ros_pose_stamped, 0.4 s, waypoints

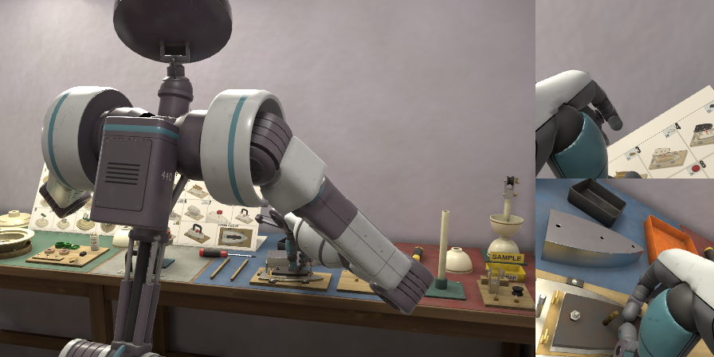R 634 -115 36, -1 1 -100, 98 -20 -1, 0, tips 24 46 133, 27 71 136, 8 54 90. L 845 301 342, 36 5 -93, -93 -10 -36, 39, tips 22 -17 145, 22 -99 147, 9 -54 92. Base. Camera -988 -625 677, 92 35 -20, 35 -93 0
right_pose: {position: {x: 0.6337, y: -0.1155, z: 0.0361}, orientation: {x: -0.775, y: -0.632, z: 0.001, w: 0.007}}
right_gripper: {position: 0.0000}
right_thumb: {thumb_x: 0.0238, thumb_y: 0.0457, thumb_z: 0.1334}
right_index: {index_x: 0.0271, index_y: 0.0710, index_z: 0.1360}
right_middle: {middle_x: 0.0080, middle_y: 0.0541, middle_z: 0.0896}
left_pose: {position: {x: 0.8450, y: 0.3009, z: 0.3425}, orientation: {x: -0.732, y: 0.656, z: -0.121, w: 0.139}}
left_gripper: {position: 0.0388}
left_thumb: {thumb_x: 0.0219, thumb_y: -0.0174, thumb_z: 0.1451}
left_index: {index_x: 0.0219, index_y: -0.0991, index_z: 0.1466}
left_middle: {middle_x: 0.0088, middle_y: -0.0540, middle_z: 0.0925}
base: {forward: 0.0000, left: 0.0000, turn_left: 0.000}

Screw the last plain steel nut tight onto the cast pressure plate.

right_pose: {position: {x: 0.6354, y: -0.1150, z: 0.0361}, orientation: {x: -0.605, y: -0.796, z: 0.006, w: 0.002}}
right_gripper: {position: 0.0027}
right_thumb: {thumb_x: 0.0238, thumb_y: 0.0412, thumb_z: 0.1335}
right_index: {index_x: 0.0263, index_y: 0.0753, index_z: 0.1360}
right_middle: {middle_x: 0.0079, middle_y: 0.0541, middle_z: 0.0913}
left_pose: {position: {x: 0.8449, y: 0.3009, z: 0.3428}, orientation: {x: -0.732, y: 0.656, z: -0.121, w: 0.139}}
left_gripper: {position: 0.0393}
left_thumb: {thumb_x: 0.0223, thumb_y: -0.0176, thumb_z: 0.1456}
left_index: {index_x: 0.0215, index_y: -0.0985, index_z: 0.1469}
left_middle: {middle_x: 0.0088, middle_y: -0.0542, middle_z: 0.0924}
base: {forward: -0.0001, left: 0.0000, turn_left: 0.000}
